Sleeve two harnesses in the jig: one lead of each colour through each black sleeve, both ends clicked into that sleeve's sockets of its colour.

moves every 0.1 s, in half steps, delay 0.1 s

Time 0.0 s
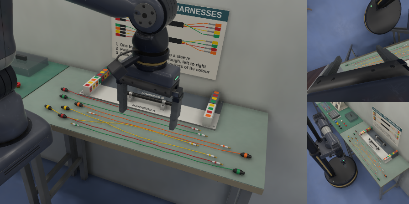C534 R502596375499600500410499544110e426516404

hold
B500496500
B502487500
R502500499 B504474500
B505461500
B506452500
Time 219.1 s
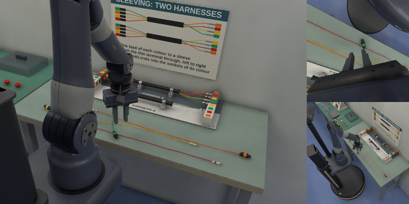C534 R477660453500600500407500462025e458531410

R487502494
R497500499
hold
R500500500
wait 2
R501500502
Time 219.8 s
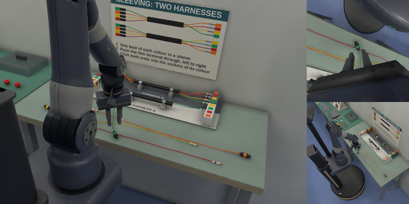C534 R473661451500600500406500466025e457531409

R500500504
hold
hold
hold
R502516495
R504532492501498502500
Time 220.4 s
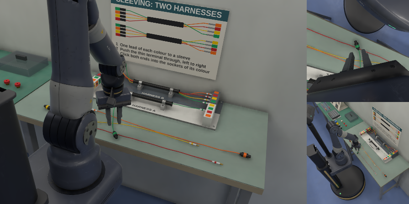C534 R473661452500600500406500465025e457531409

R504546494499496503500
R504552494498496501500
R502540495
R501520497
R499508498
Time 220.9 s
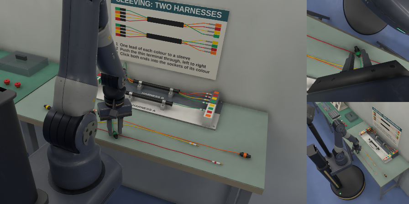C534 R474672450499600499407499463025e463535423

R500502500
hold
R502500499500498500475
hold
hold
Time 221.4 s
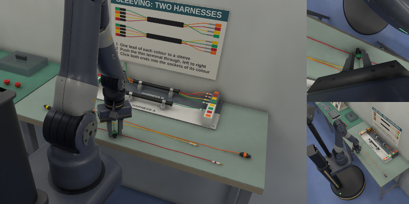C534 R474674450499600499407499463025e464535424

hold
hold
hold
R500488500
R500474500
R498458505502506499500
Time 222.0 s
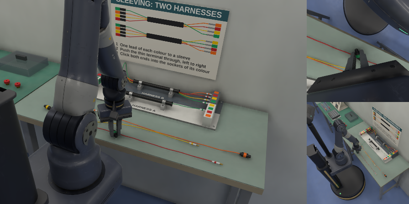C534 R474673450499600499407499463014e463535423

R493446515502512499500
R485444533506526500500
R476454550508540499500
R466470570513554500500
R459482586517566500500
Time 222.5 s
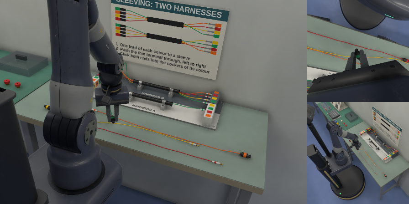C534 R471660457501600503402501481014e457531410

R457488591518572504500
R457490591519572506500
R459490590520572508500
R461490591522572509500
R471496588521572511500
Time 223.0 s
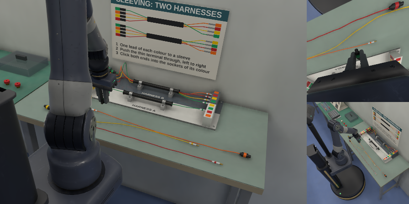C534 R459656482506598517411498545014e454533418

R480500584523572515500
R492506582525572516500
R501508577525568516500
R503510578524570519500
R504512575525568521500
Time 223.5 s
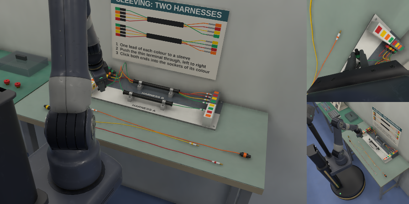C534 R455657505511594532459475588014e451537431

R506514574525566523500
R505514571525558523500
R505518564520548520500
R502524552516536515500
R499526539510522509500
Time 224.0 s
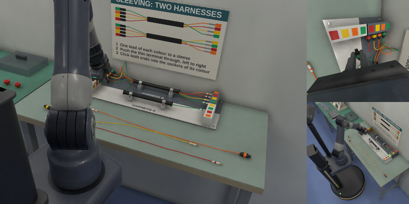C534 R456661525515589544518454587014e450544445

R497524527504510505500
R499516515503504501500
R500508506
R500502500
hold
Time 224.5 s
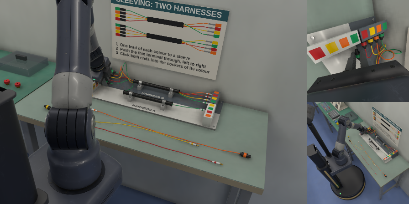C534 R455667532516587547529450582014e449549452

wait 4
R500498496
hold
hold
hold
R500498500
R496498501
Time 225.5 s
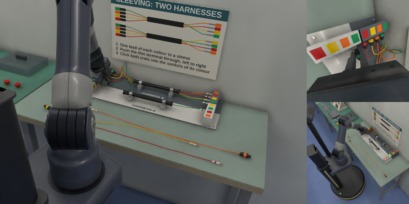C534 R455667532516587547529450582014e449549452

R494498500
R492498501
R491498503
R491498503
R490498502
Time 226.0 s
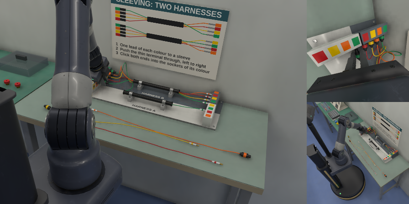C534 R453667533516587547529450582014e448549452

R490498502
R491498503
R490498502
R488498502
R487498505
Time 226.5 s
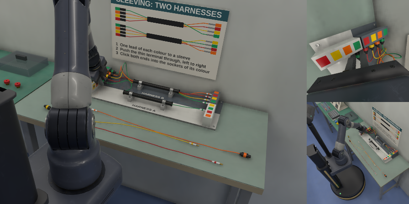C534 R451667533517587546529451582014e447550453

R485498506501500502500
R481498507
R479498508
R500498500500500500500
R500498500501500502500
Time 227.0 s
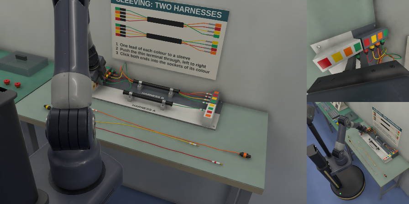C534 R450667534518587546530451582014e446550453

hold
hold
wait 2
R496498500503498503500
R496498500503498503510
R496498500501498502504
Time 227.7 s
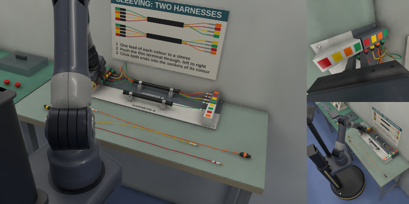C534 R450667534517587546530451582014e446550453

hold
hold
R498498501
R504498499
R509498497
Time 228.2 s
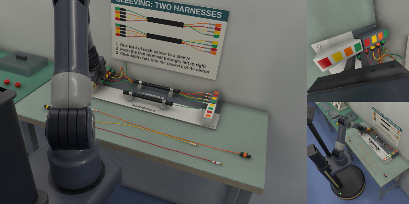C534 R450667534516587546529451582019e446550453

R516500492
R522500490
R526500490503500501500
R528500490
R520500490
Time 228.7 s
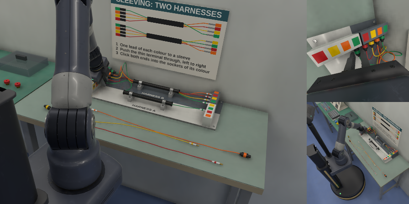C534 R454667532516587547530450582018e449549452

R515498494
hold
hold
hold
R501498497500500500489
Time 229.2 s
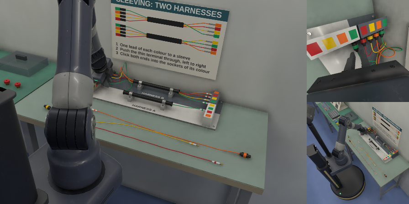C534 R457667531516587547530450582018e450549452

hold
hold
hold
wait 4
R503500497
hold
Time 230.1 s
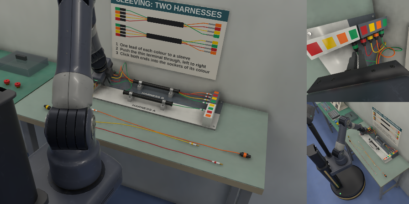C534 R457667531516587547530450582007e451549452

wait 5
R499498498
R496498500
hold
hold
R501498497
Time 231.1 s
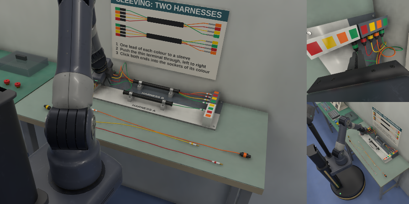C534 R458667531516587547530450582005e450549452

hold
R499498498500500500500
hold
hold
hold
R496500501
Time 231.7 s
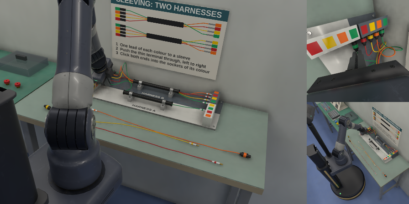C534 R458667531516587547530450582005e450549452

R492500501
R486498503
R482498504
R481498507
R478496508
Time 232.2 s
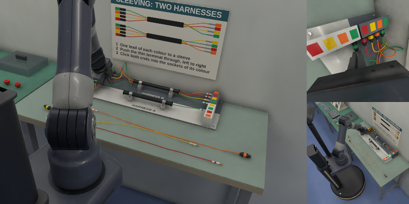C534 R457668531518587546530451582005e450549452

R497498499500500500500 B500500500
R500498500503498501500
hold
hold
hold
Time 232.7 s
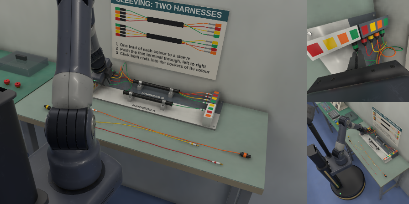C534 R457668531518587546530450582005e450549452

hold
R496496501501498504500
R496494501
hold
R496494501
hold
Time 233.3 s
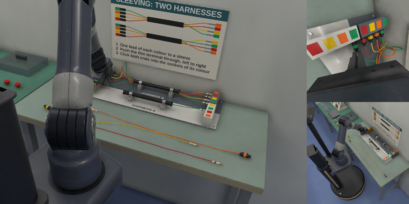C534 R457667531517587546530451582005e450549452

hold
hold
R496496501
R496494500
R494494500
R488496502
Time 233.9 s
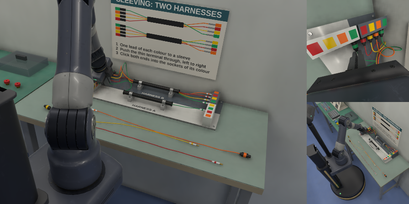C534 R457667531517587546530451582005e450549451

R485496506
R481496507
R479496508
R481496507
R478496508
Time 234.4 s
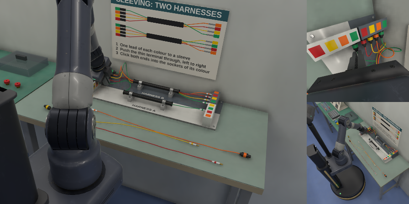C534 R456666531518587546530451582005e449549452

R474496510
R498498501503498501500
hold
R497498499501498504500
hold
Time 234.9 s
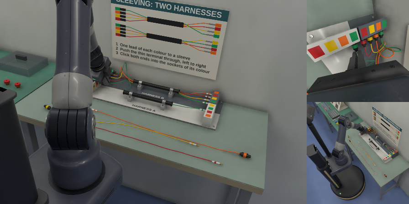C534 R456666531519587546530451582005e449549452

hold
hold
R497498499
R500498500501500502507
R500500500500500500500
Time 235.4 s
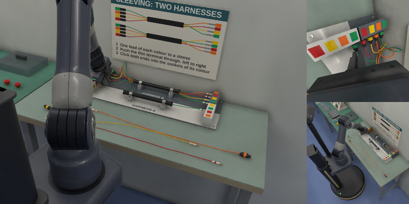C534 R456666531518587546530451582006e449549452

R499500498
hold
R500498496
R500490494
R500480487
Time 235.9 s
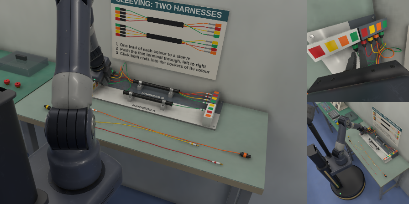C534 R456666531518587546530451582012e449549452

R497468480499496498500
R494460472497492497503
R493458469493482492500
R490462467489468487500
R490474467485456482495
